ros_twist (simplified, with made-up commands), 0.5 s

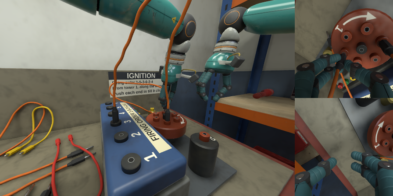R 534 -264 996, 5 11 -99, 9 99 12, 26, tips 0 -22 146, 12 21 146, -12 21 146. L 558 -100 969, 27 9 -96, -80 57 -18, 1, tips 0 7 143, 12 -13 145, -12 -8 145. Base. Head -4 13. Camera 199 -7 1074, 97 -7 -23, -7 -100 0

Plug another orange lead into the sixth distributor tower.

right_twist: {linear: {x: 0.000, y: 0.000, z: 0.000}, angular: {x: 0.00, y: 0.00, z: 0.00}}
right_gripper: {position: 0.026}
right_thumb: {thumb_x: 0.000, thumb_y: 0.000, thumb_z: 0.000}
right_index: {index_x: 0.000, index_y: 0.000, index_z: 0.000}
right_middle: {middle_x: 0.000, middle_y: 0.000, middle_z: 0.000}
left_twist: {linear: {x: 0.002, y: 0.002, z: -0.015}, angular: {x: 0.00, y: 0.00, z: 0.00}}
left_gripper: {position: 0.000}
left_thumb: {thumb_x: 0.000, thumb_y: -0.004, thumb_z: -0.005}
left_index: {index_x: 0.000, index_y: -0.014, index_z: 0.013}
left_middle: {middle_x: 0.000, middle_y: 0.010, middle_z: -0.008}
cmd_vel: {linear: {x: 0.000, y: 0.000}, angular: {z: 0.000}}
head: {pan: 0.00, tilt: 0.00}
